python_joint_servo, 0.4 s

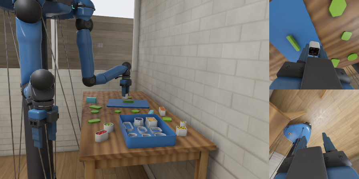R joints 36 -5 119 0 -113 -36, 330 -399 107, 1 0 -100, 0 -100 0, 56. L joints 58 0 113 -1 -112 -71, 261 507 104, -1 1 -100, -22 -97 -1, 35. Torso joints 788. Base. Camera 862 -929 434, -34 92 -18, 94 35 4
right.servo_j([0.637, -0.093, 2.076, 0.006, -1.978, -0.636])
right.gripper.move(0.056)
left.servo_j([1.008, -0.008, 1.976, -0.012, -1.962, -1.238])
left.gripper.move(0.035)
torso.move(0.788)
base.move(0.000, 0.000, 0.000)

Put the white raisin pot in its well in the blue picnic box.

left.servo_j([0.709, -0.081, 2.050, -0.002, -1.973, -1.073])
left.gripper.move(0.000)
